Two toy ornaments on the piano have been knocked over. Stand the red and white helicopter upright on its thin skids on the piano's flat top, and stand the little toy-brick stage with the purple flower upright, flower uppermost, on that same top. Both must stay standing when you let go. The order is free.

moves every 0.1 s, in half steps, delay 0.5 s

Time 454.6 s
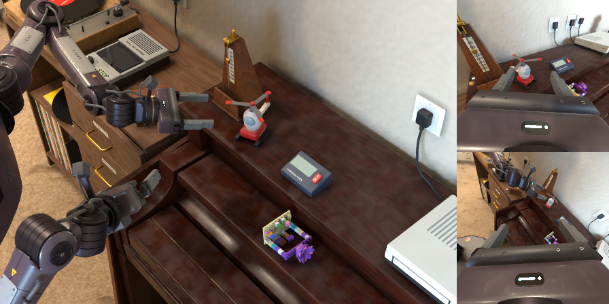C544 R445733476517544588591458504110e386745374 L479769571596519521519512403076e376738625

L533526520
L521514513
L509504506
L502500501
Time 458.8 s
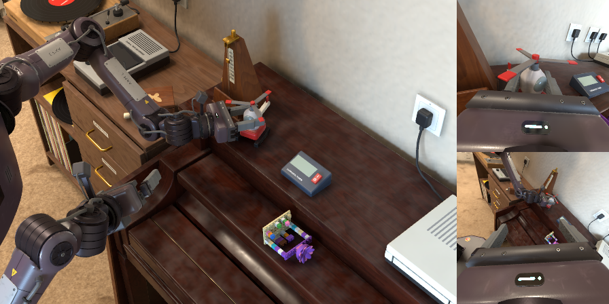C544 R445733477517544588591458504110e386745374 L511785587596504528528499404046e396744618

hold
hold
L496498499
hold
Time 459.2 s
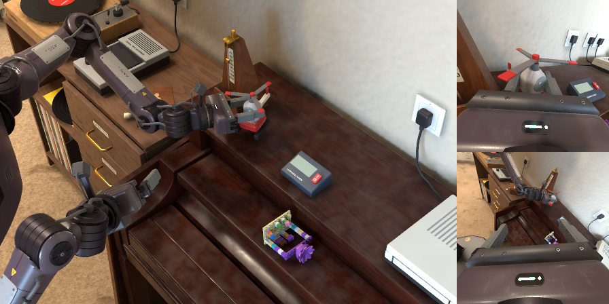C544 R445733477517544588591458504110e386745374 L511779587596504528528499404046e394743619

hold
L501472498
L510448497502502501500
L527434498501504503500
L546434499499504502500
L568450497499506502500
L587474494501506503500
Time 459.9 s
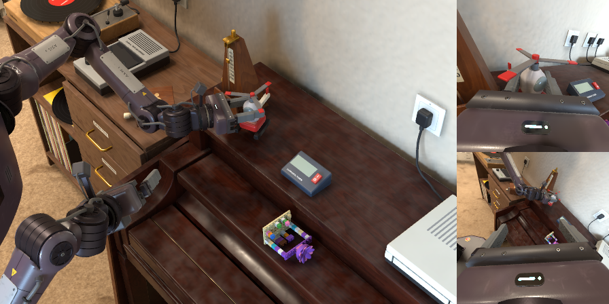C544 R445733477517544588591458504110e386745374 L511778587596503528528499404046e393742619

L593498494501506503500
L591518493499508502500
L581538496499508502500
L569552495e560520447
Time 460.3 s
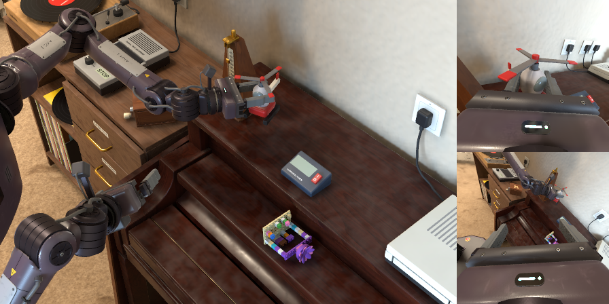C544 R445733477517544588591458504110e386745374 L521765587597505525525499403046e394739619

L549560496502504501500e550522451
L532560496e541526456
L513554499
L503540499
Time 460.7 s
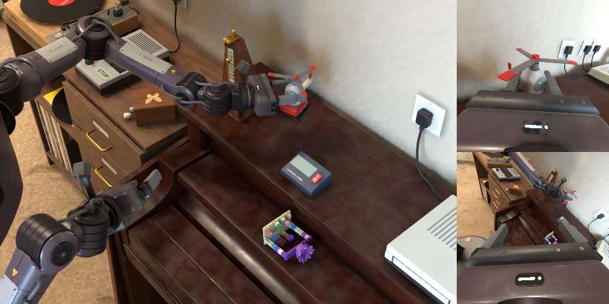C544 R445734477517544588591458504110e386745374 L542769586598507520520500402046e407742610

L498520499
hold
hold
hold
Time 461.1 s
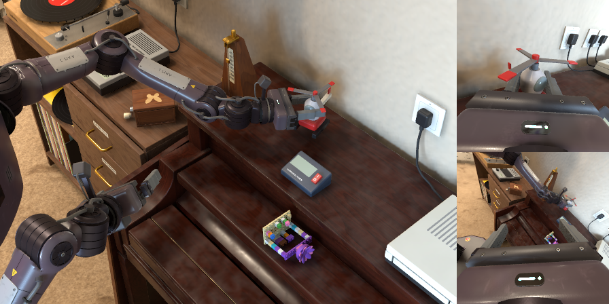C544 R445734476517544588591458504110e385745374 L550782586598507518518500402046e415747602

hold
L498498499
L498502499
L496506499
L496508500
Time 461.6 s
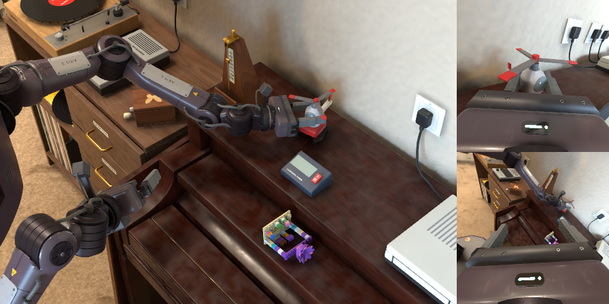C544 R445733476517544588591458504110e385745374 L550785586598507518518501402046e416748601

L497506501
L498504499
L496502499
L496504499
L496506499499502502500
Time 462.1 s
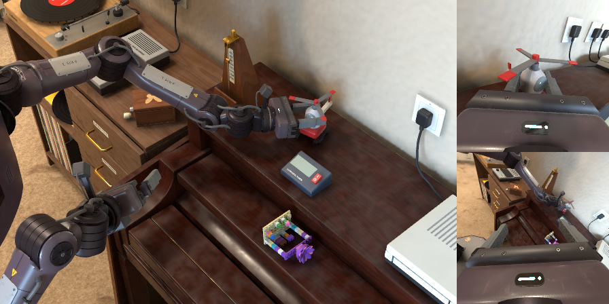C544 R445733476517544588591458504110e385745374 L551786586598507518518501402046e416749600

L498498499500500500500
hold
L498498499502500501500
hold
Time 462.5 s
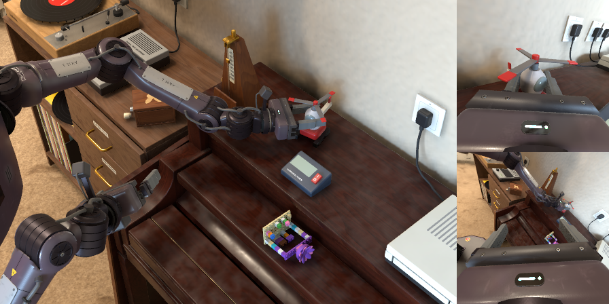C544 R445733476517544588591458504110e385745374 L550787586598506518518500402046e417749600

hold
hold
L498498499500500500530
hold
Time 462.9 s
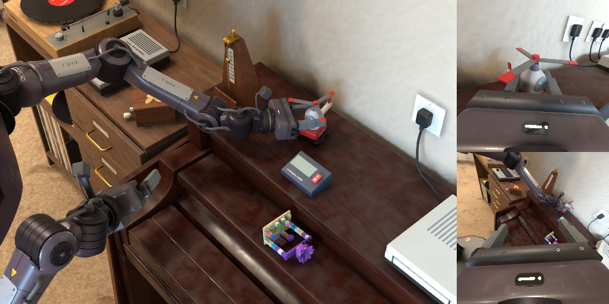C544 R445734476517544588591458504110e385745374 L551787586598507518518500402046e416749600

hold
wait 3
L496496499
hold
hold
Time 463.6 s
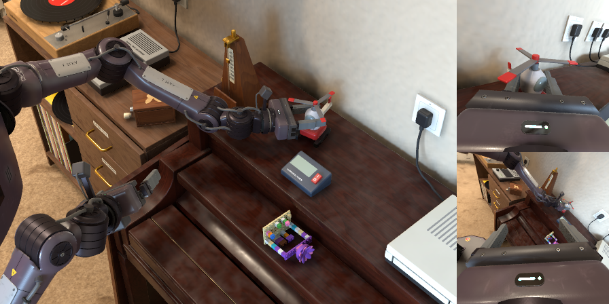C544 R445733476517544588591458504110e385745374 L551787586598507518518500402057e417749600

L486496499
L472496495
L458494492
L447494487500500500482
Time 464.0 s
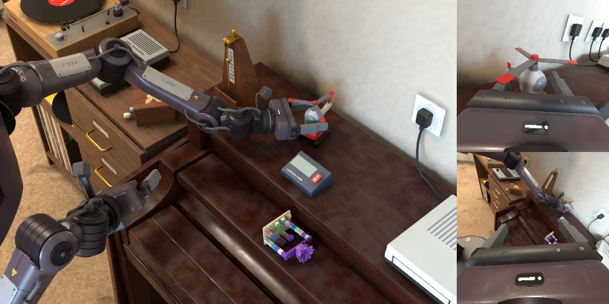C544 R445733476517544588591458504110e385745374 L551787586598507518518500402076e416749600

L433494484
L422492480
L412488473
L404482466
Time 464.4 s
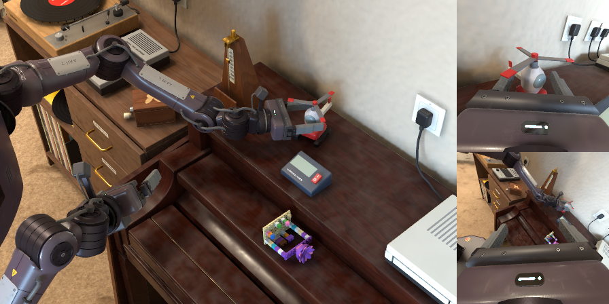C544 R445733476517544588591458504110e385745374 L545787585598507518518500402076e413748604

L403474457
L410468451499500502500
L427464441495496507500e488484508
L449464434490490515500
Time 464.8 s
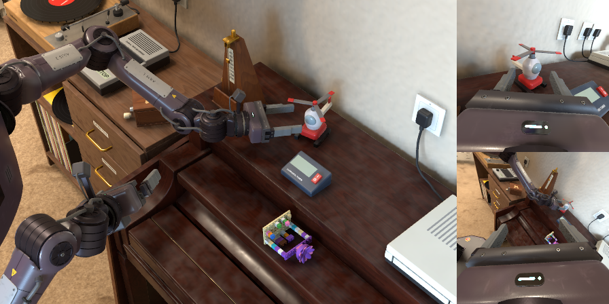C544 R445733477517544588591458504110e385745374 L529785580598507518518500402058e404746612

L474480425486486518500
L494496424486486518500
L504508420486486520500
L508520415484484519500
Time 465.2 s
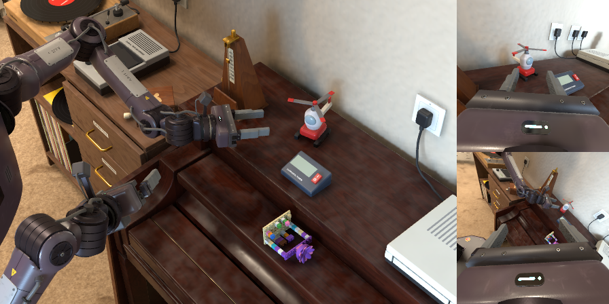C544 R445733477517544588591458504110e386745374 L510779570598510519519499402058e397743617

L509536407484486519500
L511544403486486518500
L510548405487488516500
L509554407487490516500
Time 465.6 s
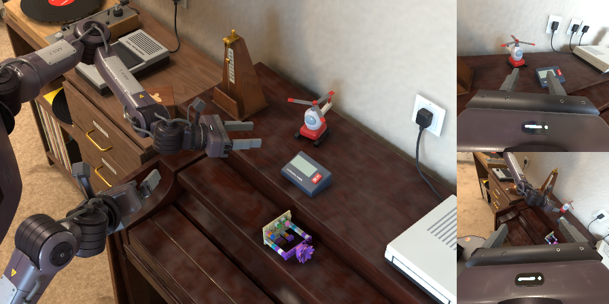C544 R445733476517544588591458504110e386745374 L508777553593526527530492405058e405748611

L512560412488490514500
L514566417490490513500
L517570425491492512500
L520574435491492512500
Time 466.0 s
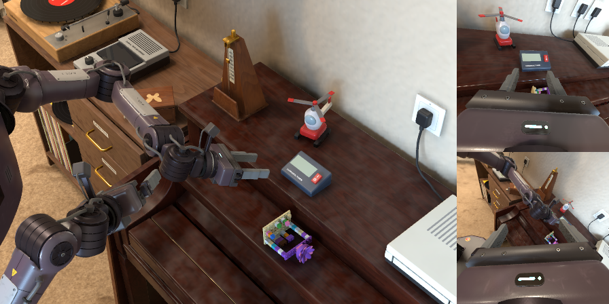C544 R445733476517544588591458504110e386745374 L511787532585542533542487410058e416766591

L521576448492494510500
L522570466493496506500
L524562484494496504500
L522546498
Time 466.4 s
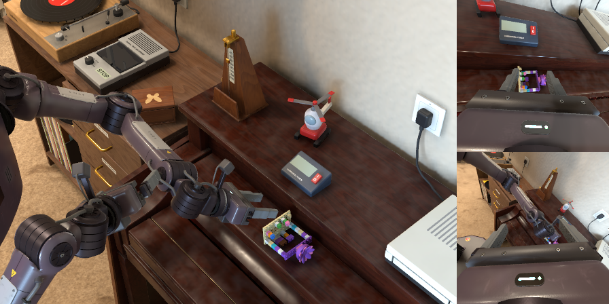C544 R445733476517544588591458504110e385745374 L514802514577553535550485415058e422773571

L516532504
L509516506
L503506503
hold
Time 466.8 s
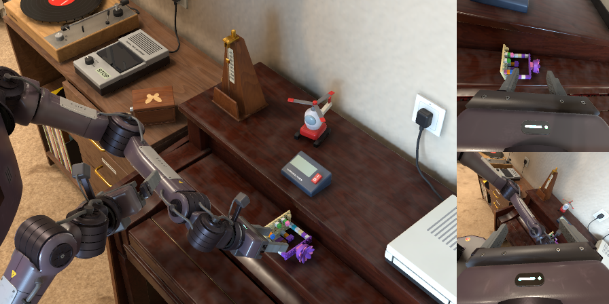C544 R445733476517544588591458504110e385745374 L519818505572560536555484418058e424775557

hold
hold
hold
hold
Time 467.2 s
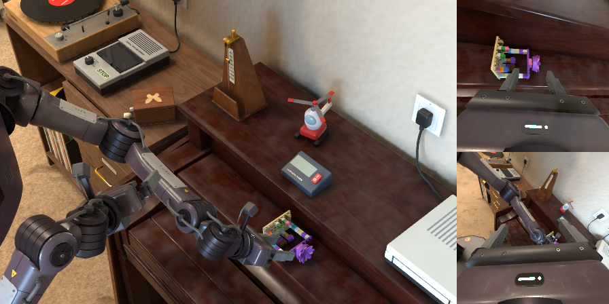C544 R445733476517544588591458504110e385745374 L522823506572560536555484418058e424775554

L498500506
hold
L499498504
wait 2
L507508509
L517518517
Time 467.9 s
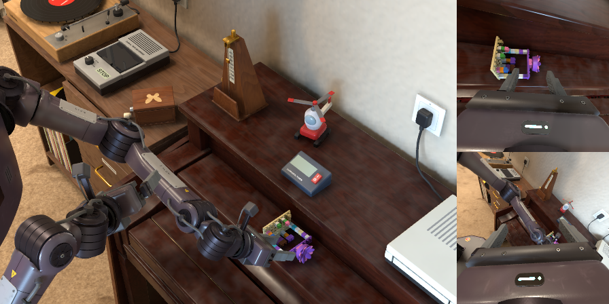C544 R445733476517544588591458504110e385745374 L522823506572560536555484418058e424775554

L524524520502502501500
L527524519
L527524517
L526522515
L523518513
L517514511
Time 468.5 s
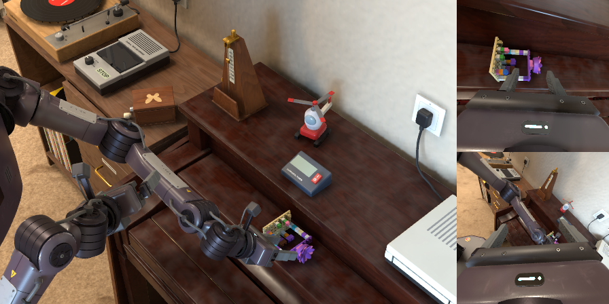C544 R445733476517544588591458504110e385745374 L525826508572560536555484418058e425775553

L513510512
L509508510
hold
hold
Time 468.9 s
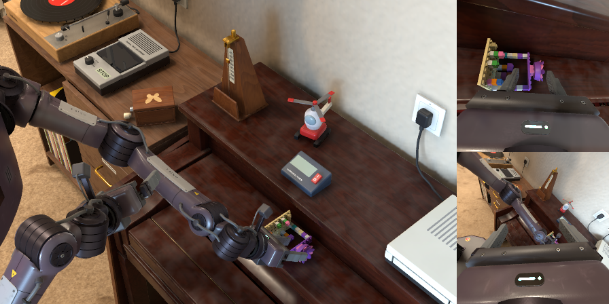C544 R445733476517544588591458504110e385745374 L532831512572560536554485418058e425773548

hold
L497498503500500500464
hold
L497496503
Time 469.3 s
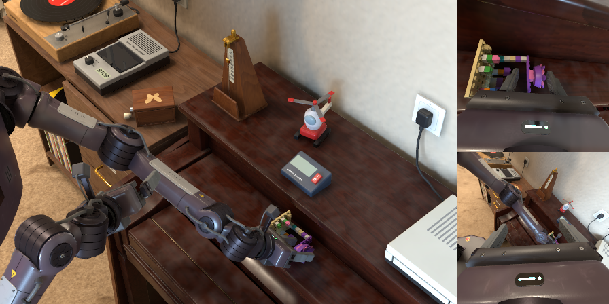C544 R445733476517544588591458504110e385745374 L535834513572560536554485417058e425772544

hold
hold
hold
hold
hold
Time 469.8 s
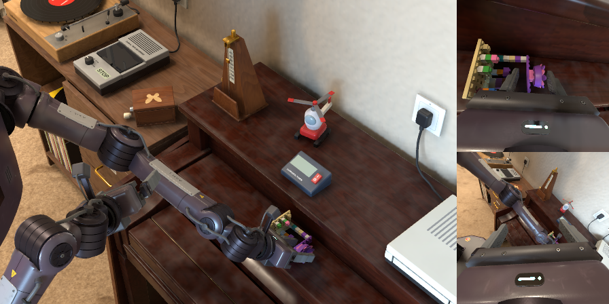C544 R445733476517544588591458504110e385745374 L535834513572560536554485417056e426772545

hold
hold
L499500504498500499505
hold
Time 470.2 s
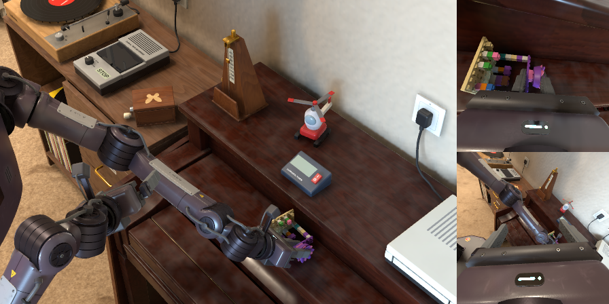C544 R445733476517544588591458504110e385745374 L535834513571560536554485417027e426772545

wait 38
L497500501
L494492500
L490484498
L486476499
L484468496
L484470496
L488476497
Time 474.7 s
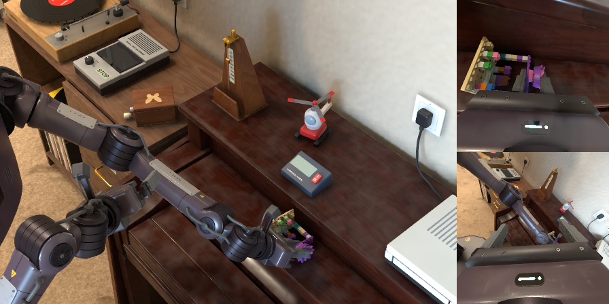C544 R445733476517544588591458504110e385745374 L535833513571560537555486418026e426772545

L492486499
hold
hold
hold
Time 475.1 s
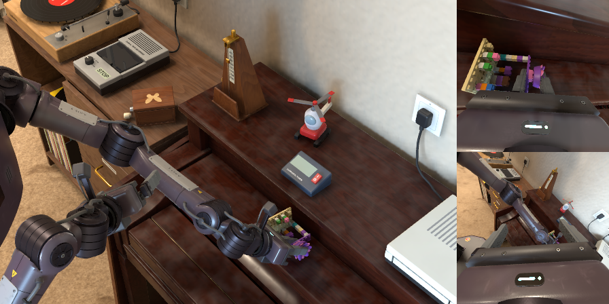C544 R445733476517544588591458504110e385745374 L532828512572560536554484417026e426773550

L480482490498500499492
L464462477
L452446470495500496500
L445436465492500493500
L441426470488498491500
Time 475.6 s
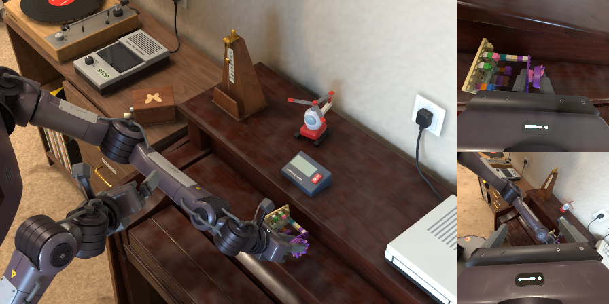C544 R445733476517544588591458504110e385745374 L531826511572560536554485418026e426773551

L442420479487498490500
L444416488483500489500
L447412498481500488500
L450410512478498485500
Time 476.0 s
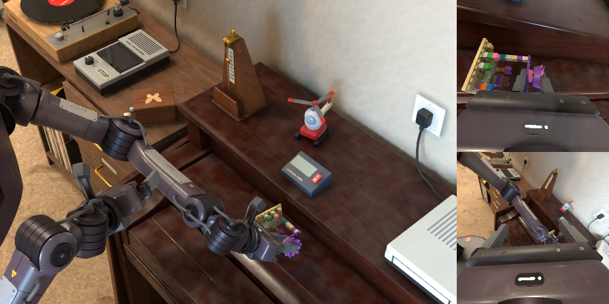C544 R445733476517544588591458504110e385745374 L523818506573559534554481418026e425774557

L454410524476498484500
L461412538474498483500
L469414550473498481500
L477420562471498480500
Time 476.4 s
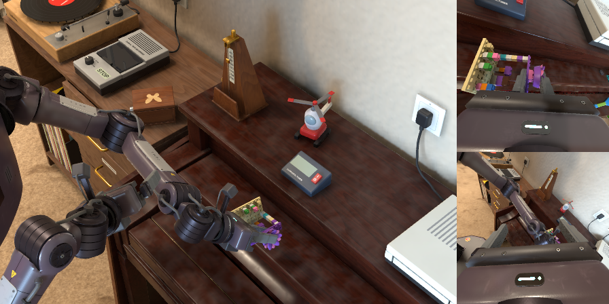C544 R445733476517544588591458504110e385745374 L511800501578557527552467421025e422776566

L483428571470500479500
L488436577470500479500
L495444582471498480500
L500454586471498480500e427542531
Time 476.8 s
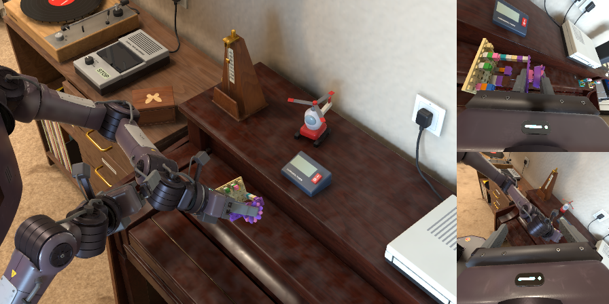C544 R445733476517544588591458504110e385745374 L502781507584551518547447429025e417777578

L505460590472498478500e419556508
L509468596472498478500e416562488
L514476600472498478500e424556476
L517488604471498480500e435546474
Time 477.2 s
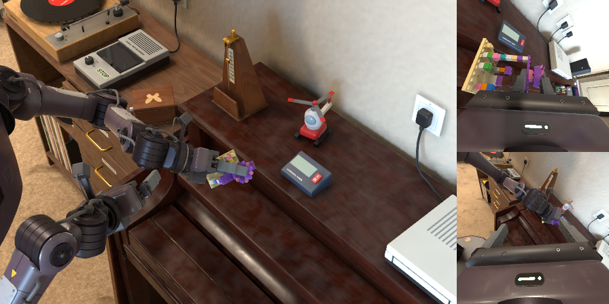C544 R445733476517544588591458504110e385745374 L499766522591541507538426444025e405782590

L519498604471498480500e445532480
L520510601473498481500e455520488
L521520597474498483500e462514493
L521534588474498483500
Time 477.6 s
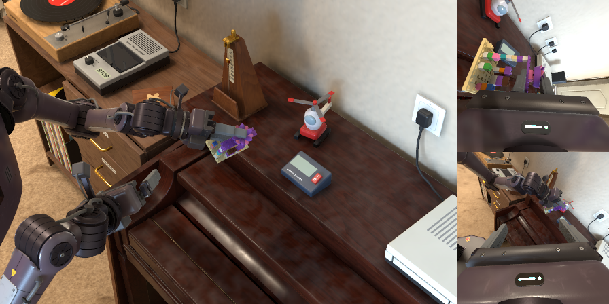C544 R445733476517544588591458504110e385745374 L501759542596527501525411462025e387795588

L520546579476500484500
L516552562482498486500
L511554543487498490500
L506550524494500493500
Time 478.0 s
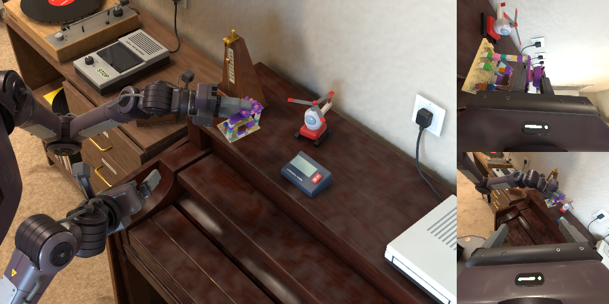C544 R445733476517544588591458504110e386745374 L505760564599513497512402482025e376801585

L502540512497500497500
L499522502
L498506499
hold
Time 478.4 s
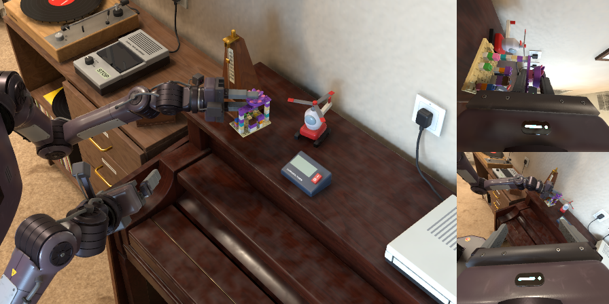C544 R445733477517544588591458504110e386745374 L510771580600502497502400498025e370802583

hold
hold
hold
L497496497
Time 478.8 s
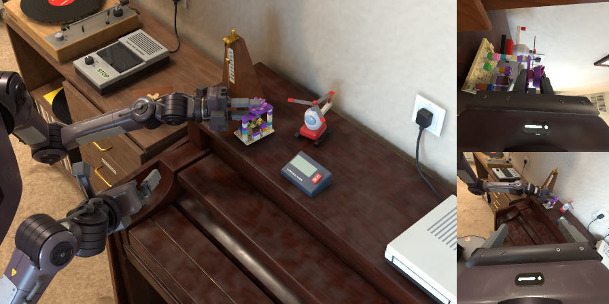C544 R445733476517544588591458504110e386745374 L510778582600500497500400501025e368803582

hold
hold
L498498499
hold
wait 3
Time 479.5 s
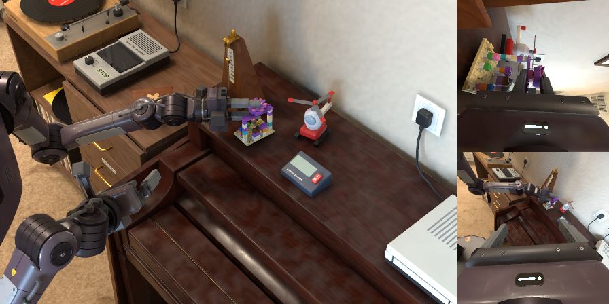C544 R445733476517544588591458504110e386745374 L511778582600500497500400501025e368803582

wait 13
L498500499
L498506499
L498508499
L496508499
L496506499
L498504499
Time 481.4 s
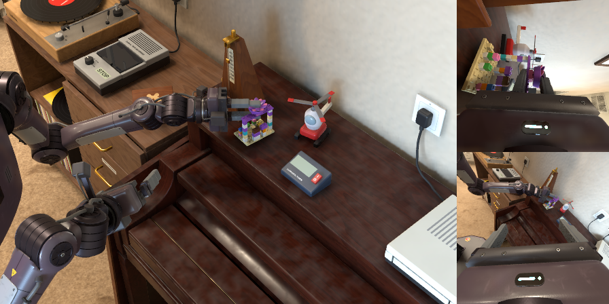C544 R445733476517544588591458504110e386745374 L511778582600500497500400501025e369803582

L497502501
L497502501
L498502499
L498502499
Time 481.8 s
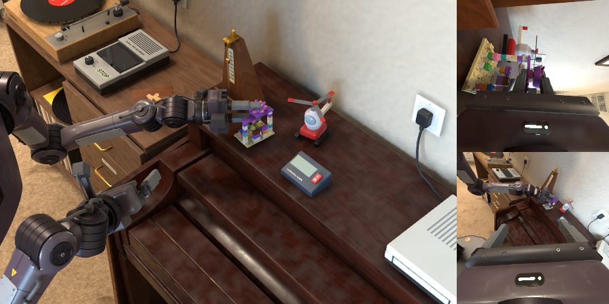C544 R445733476517544588591458504110e386745374 L510780582600500497500400501025e368803582

L498504499
L498506499
L498498499
hold
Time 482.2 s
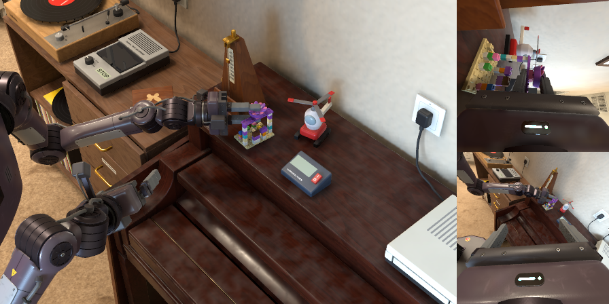C544 R445733476517544588591458504110e386745374 L510781582600500497500400501025e368803582

hold
hold
hold
hold
hold
